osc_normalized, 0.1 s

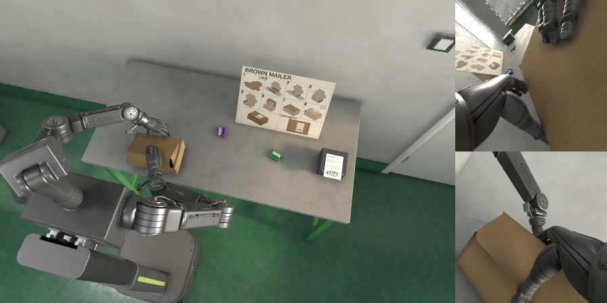R 386 -3 887, 48 36 -80, 74 32 59, 81, tips 8 -23 97, 17 89 104, 3 90 105, -10 90 102, -23 83 88. L 523 19 842, 0 0 -100, -9 100 0, 81, tips 12 10 103, 18 -83 106, 3 -89 105, -11 -90 102, -23 -88 85. Base. Camera -86 -519 2237, 39 12 -91, 24 -97 -3

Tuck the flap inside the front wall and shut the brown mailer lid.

[0.031, 0.005, -0.004, -0.040, 0.105, -0.007, -1.00, 0.000, 0.000, 0.000, 0.000, 0.000, 0.000, 0.000, 0.000, 0.000, 0.000, 0.000, 0.000, 0.000, 0.000, 0.000, 0.000, 0.000, 0.000, 0.000, 0.000, 0.000, -0.99, 0.000, 0.000, 0.000, 0.000, 0.000, 0.000, 0.000, 0.000, 0.000, 0.000, 0.000, 0.000, 0.000, 0.000, 0.000, 0.000, 0.000, 0.000]
